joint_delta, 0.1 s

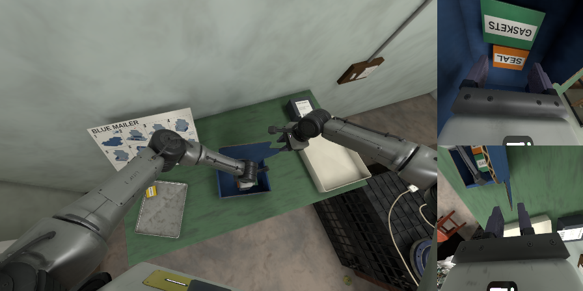R joints 80 38 -110 91 94 -58 -61, 519 -183 239, -9 21 -97, 94 35 -1, 28. L joints 56 0 -115 72 61 -60 18, 383 -64 48, 0 0 -100, -94 -35 0, 75. Torso joints 539. Base. Head 13 69. Camera 214 13 882, 35 8 -93, 23 -97 0

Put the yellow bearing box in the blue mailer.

L546530507610502456554484 B500500500
